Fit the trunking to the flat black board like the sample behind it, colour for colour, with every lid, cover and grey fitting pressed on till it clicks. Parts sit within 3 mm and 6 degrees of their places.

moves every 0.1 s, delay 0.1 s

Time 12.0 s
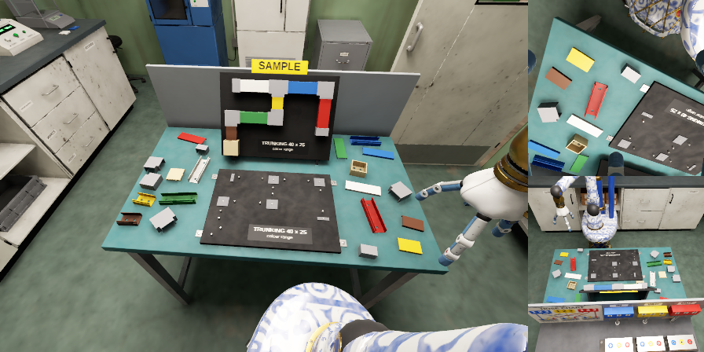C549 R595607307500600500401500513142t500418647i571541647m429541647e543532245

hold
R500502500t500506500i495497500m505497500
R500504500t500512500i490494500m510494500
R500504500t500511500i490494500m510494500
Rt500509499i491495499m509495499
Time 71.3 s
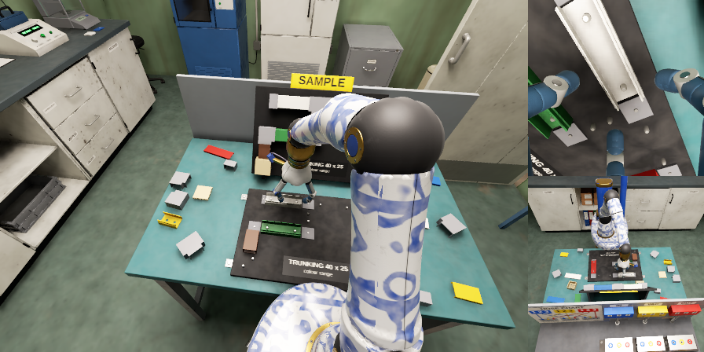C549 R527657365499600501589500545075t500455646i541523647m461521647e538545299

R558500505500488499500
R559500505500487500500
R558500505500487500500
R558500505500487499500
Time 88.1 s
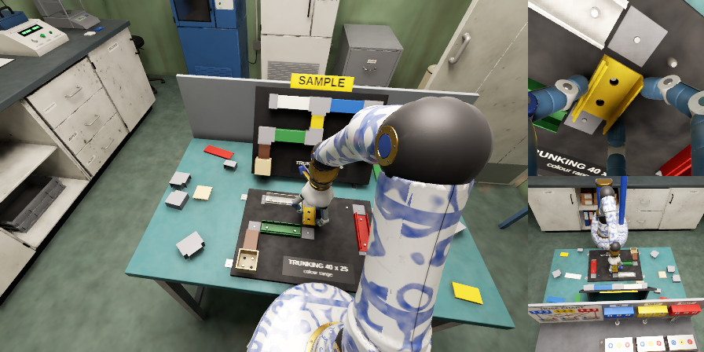C549 R539664350501600499599499487050t500464647i528516646m474516646e543542294

R500501500500500501500
R500502500499500502500
R500503500499500502500
R500504500
R500506500
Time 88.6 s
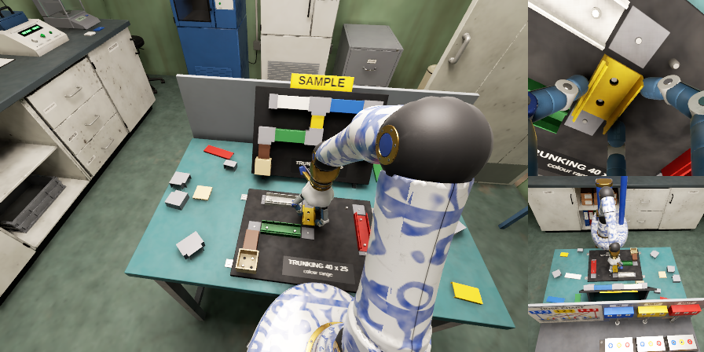C549 R539664350499600498599501488050t500464647i528516646m474516646e544542295

R500506500
R500505500
R500504500
hold
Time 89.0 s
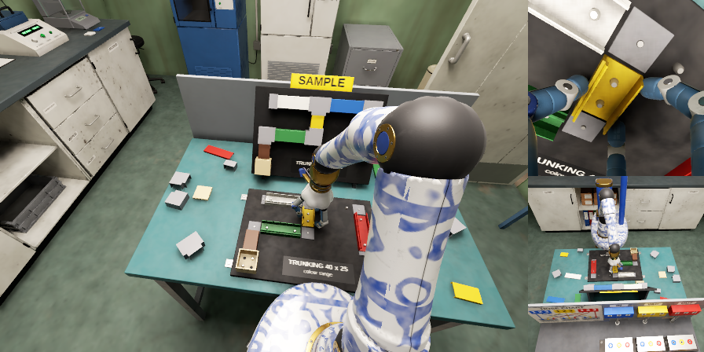C549 R539667350499600498599501488050t500464647i528516646m474516646e544543297

R500501500
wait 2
R500500500t500506498i498496499m499497499
Rt500502500i499499500m500499500
R500499500t500499500i501500500m499500500
R500497500t500499500i502500500m499501500
R500492500t500498500i502501500m498501500
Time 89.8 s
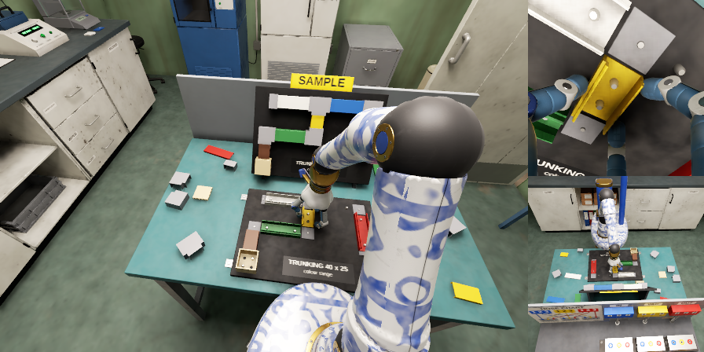C549 R539667350499600498599501488051t500463647i527517646m473516646e544543297

R500487500t500498500i503501500m497501500
R500480499500500501500t500495500i506503500m493503500
R502476500501501504500t500497499
R507480504502502512500t500499499
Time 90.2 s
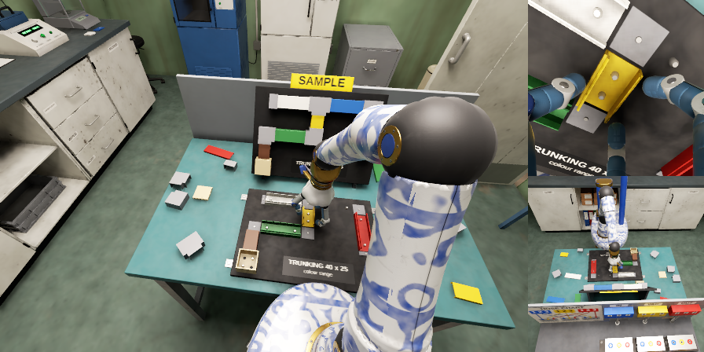C549 R539662350498600498599501487058t500460647i531519646m470518646e544541293

R512488508504503519500m497501500
R510495507503503515500t500501500i501500500
R504498503
hold
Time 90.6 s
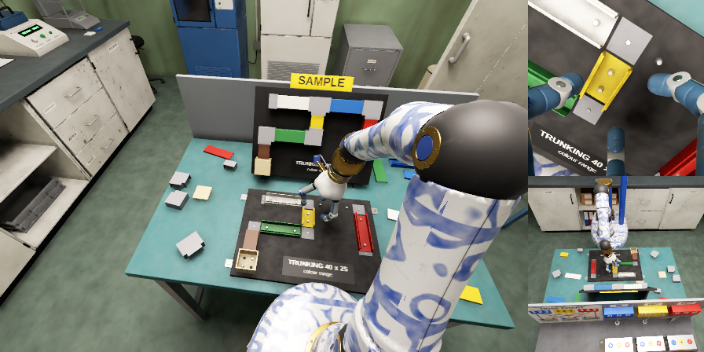C549 R542656352479598503596521484065t500459646i534521646m465520646e550540290

hold
hold
hold
B500498500
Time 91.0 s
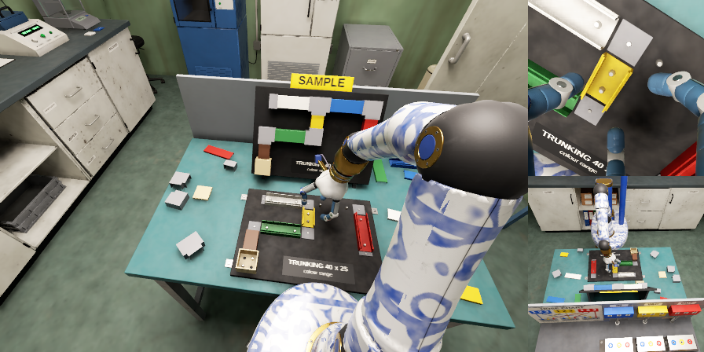C549 R542656352478597503596522484065t500460646i535520646m465520646e551540290

B500491500
B500481500
B500472500
B499464500
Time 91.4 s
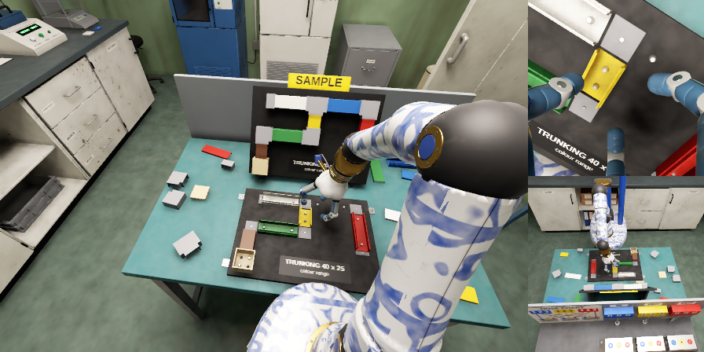C549 R542656352478598503596522484065t500460646i535520646m465520646e552540290

B499457500
B499451500
B499448500
B498446500
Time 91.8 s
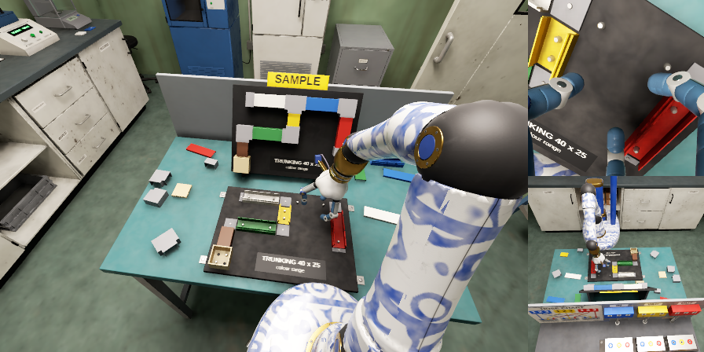C549 R542656352478598503596522484065t500460646i535520646m465520646e551540290

B498447500
B499450500
B499454500
B499461500
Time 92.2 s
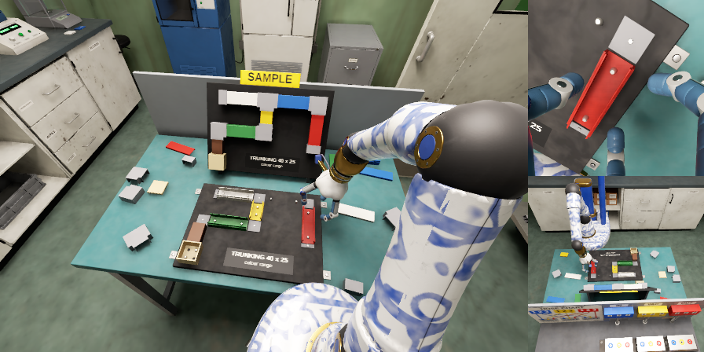C549 R542656353478597503596522484065t500460646i535520646m465520646e551540290

B499469501
B500478500
B500488500
hold
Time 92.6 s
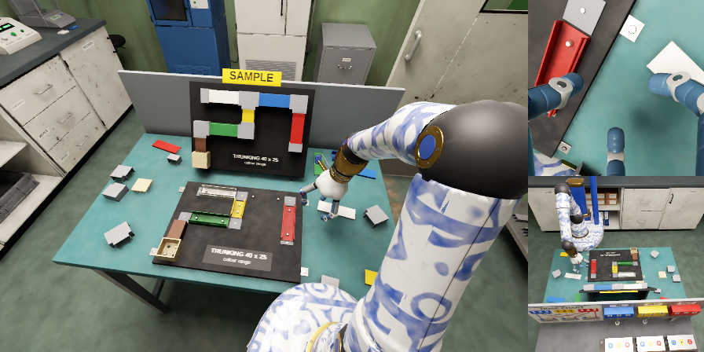C549 R542656353478597503596522484065t500460646i535520646m465520646e551540290

hold
hold
hold
hold
